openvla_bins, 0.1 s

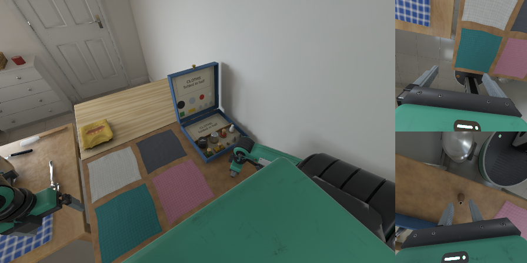R 193 204 793, 0 66 75, -48 66 -58, 38. L -408 254 442, 0 66 76, 85 -40 35, 110. Base. Head -31 49. Camera 1576, 0 -66 -75

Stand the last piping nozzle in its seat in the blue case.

128 129 129 128 128 128 88 128 128 128 128 128 128 255 128 128 128 128 128
